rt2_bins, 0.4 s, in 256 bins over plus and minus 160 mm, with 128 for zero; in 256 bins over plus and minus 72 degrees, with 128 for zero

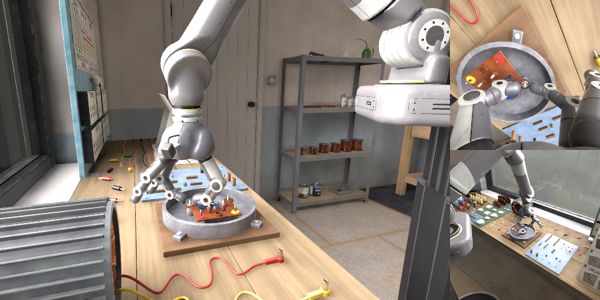R 543 262 43, 1 -2 -100, 100 -8 1, 15, tips 0 -20 158, 30 116 164, 0 18 160, -30 114 165. Base. Camera 339 792 286, 23 -95 -22, -97 -23 0

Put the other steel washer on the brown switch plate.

0 133 88 135 128 128 128 230 128 128 128 128 131 126 128 128 128 128 133 124 128 128 128
